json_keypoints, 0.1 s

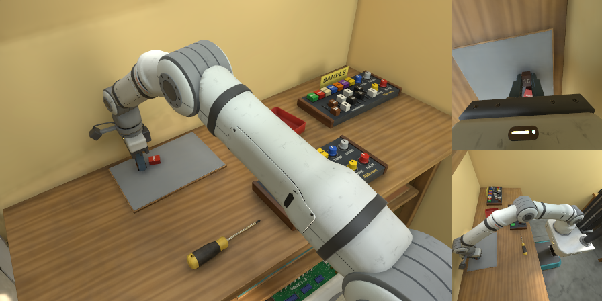R 756 110 875, 0 1 -100, 100 -8 0, 17. Base. Camera 3 267 1541, 65 -38 -66, -55 -83 -6
{"arm": {"points": [755.4, 109.2, 995.2, 737.4, 111.3, 875.1, 774.2, 108.4, 875.2]}, "base": [0.0, 0.0, 0.000]}

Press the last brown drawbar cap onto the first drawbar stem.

{"arm": {"points": [754.1, 109.2, 1000.8, 744.5, 110.7, 880.7, 764.8, 109.1, 880.8]}, "base": [0.1, -0.1, 0.000]}
